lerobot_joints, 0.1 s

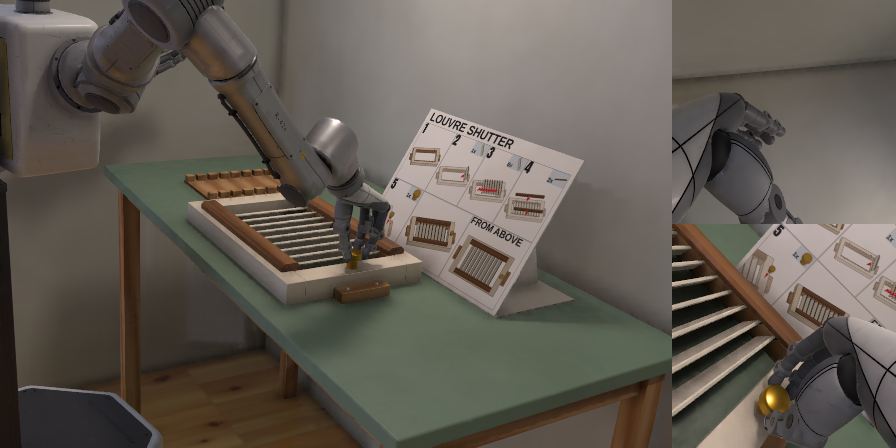R joints 54 128 -108 120 -5 7 95, 356 -589 72, 0 0 -100, 100 9 0, 21, tips 15 29 134, 28 67 135, 6 65 134, -12 47 60. L joints -5 31 13 127 -114 11 -90, 516 282 299, 47 -69 56, -85 -52 8, 104, tips 9 10 133, 25 -112 135, 6 -113 135, -11 -113 131. Torso joints 614. Base. Camera -582 -1493 577, 66 67 -33, 73 -68 8
{"right_j1.pos": 54.3, "right_j2.pos": 128.4, "right_j3.pos": -107.8, "right_j4.pos": 120.3, "right_j5.pos": -4.6, "right_j6.pos": 6.5, "right_j7.pos": 94.8, "right_grip.pos": 20, "right_thumb_x.pos": 15.1, "right_thumb_y.pos": 29.2, "right_thumb_z.pos": 133.9, "right_index_x.pos": 28.1, "right_index_y.pos": 67.3, "right_index_z.pos": 135.3, "right_middle_x.pos": 6.5, "right_middle_y.pos": 64.8, "right_middle_z.pos": 134.4, "right_ring_x.pos": -11.5, "right_ring_y.pos": 46.7, "right_ring_z.pos": 60.3, "left_j1.pos": -4.8, "left_j2.pos": 31.0, "left_j3.pos": 12.7, "left_j4.pos": 127.2, "left_j5.pos": -114.0, "left_j6.pos": 10.7, "left_j7.pos": -89.5, "left_grip.pos": 100, "left_thumb_x.pos": 8.8, "left_thumb_y.pos": 9.9, "left_thumb_z.pos": 133.1, "left_index_x.pos": 24.9, "left_index_y.pos": -112.5, "left_index_z.pos": 134.8, "left_middle_x.pos": 6.5, "left_middle_y.pos": -112.5, "left_middle_z.pos": 135.3, "left_ring_x.pos": -11.4, "left_ring_y.pos": -113.2, "left_ring_z.pos": 131.3, "t1.pos": 613.6, "forward.pos": 0.0, "left.pos": 0.0, "turn_left.pos": 0.0}

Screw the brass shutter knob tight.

{"right_j1.pos": 53.8, "right_j2.pos": 128.5, "right_j3.pos": -107.6, "right_j4.pos": 121.5, "right_j5.pos": -4.3, "right_j6.pos": 4.4, "right_j7.pos": 96.0, "right_grip.pos": 5, "right_thumb_x.pos": 17.1, "right_thumb_y.pos": 59.3, "right_thumb_z.pos": 122.8, "right_index_x.pos": 23.2, "right_index_y.pos": 49.6, "right_index_z.pos": 128.5, "right_middle_x.pos": 6.4, "right_middle_y.pos": 55.8, "right_middle_z.pos": 130.5, "right_ring_x.pos": -11.5, "right_ring_y.pos": 46.8, "right_ring_z.pos": 60.4, "left_j1.pos": -4.7, "left_j2.pos": 31.1, "left_j3.pos": 12.7, "left_j4.pos": 127.2, "left_j5.pos": -114.0, "left_j6.pos": 10.6, "left_j7.pos": -89.5, "left_grip.pos": 100, "left_thumb_x.pos": 8.8, "left_thumb_y.pos": 9.9, "left_thumb_z.pos": 133.1, "left_index_x.pos": 24.9, "left_index_y.pos": -112.5, "left_index_z.pos": 134.8, "left_middle_x.pos": 6.5, "left_middle_y.pos": -112.5, "left_middle_z.pos": 135.3, "left_ring_x.pos": -11.4, "left_ring_y.pos": -113.2, "left_ring_z.pos": 131.3, "t1.pos": 613.5, "forward.pos": 0.0, "left.pos": 0.0, "turn_left.pos": 0.0}
